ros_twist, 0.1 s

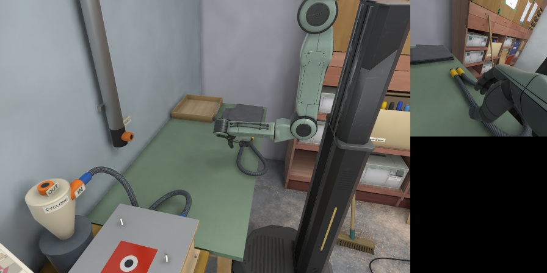R 321 -196 87, 13 -40 -91, -84 -53 11, 46, tips 19 24 148, 31 89 150, 8 89 150, -13 48 79. Base. Camera 236 980 838, 19 -84 -52, -98 -21 -1

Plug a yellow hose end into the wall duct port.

twist: {linear: {x: -0.083, y: -0.188, z: -0.019}, angular: {x: 0.01, y: -0.04, z: -0.70}}
gripper: {position: 0.046}
thumb: {thumb_x: 0.000, thumb_y: 0.000, thumb_z: 0.000}
index: {index_x: 0.000, index_y: 0.000, index_z: 0.000}
middle: {middle_x: 0.000, middle_y: 0.000, middle_z: 0.000}
ring: {ring_x: 0.000, ring_y: 0.000, ring_z: 0.000}
cmd_vel: {linear: {x: 0.000, y: 0.000}, angular: {z: 0.00}}
